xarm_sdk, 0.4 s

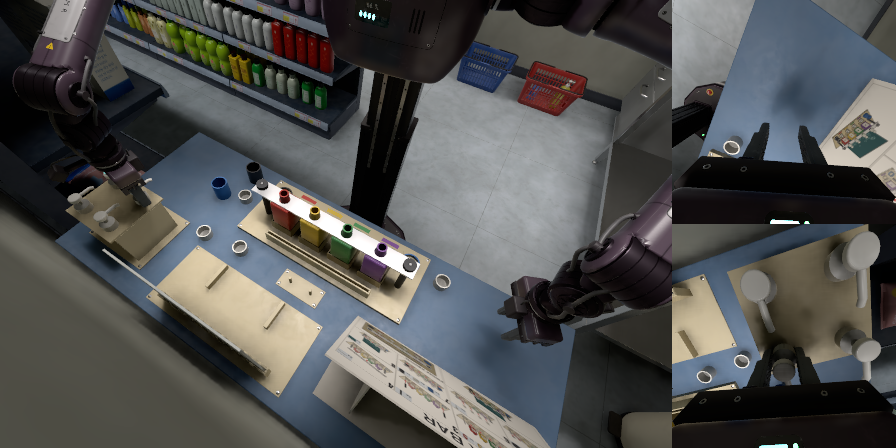R 469 -458 119, 0 0 -100, -33 -94 0, 32. L 405 417 98, 0 0 -100, 97 26 0, 41. Base. Camera 703 129 719, -51 -18 -84, -39 92 4
right.set_servo_cartesian([469.2, -458.2, 119.4, 180.0, -0.1, -19.4])
right.set_gripper_position(245)
left.set_servo_cartesian([404.5, 417.0, 97.7, -179.8, 0.2, 105.1])
left.set_gripper_position(318)
base.move(0.0, 0.0, 0.0)

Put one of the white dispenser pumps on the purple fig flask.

right.set_servo_cartesian([469.2, -458.1, 164.8, 180.0, -0.1, -19.4])
right.set_gripper_position(1)
left.set_servo_cartesian([404.4, 416.8, 97.8, -179.8, 0.3, 105.1])
base.move(-0.1, -0.1, 0.0)
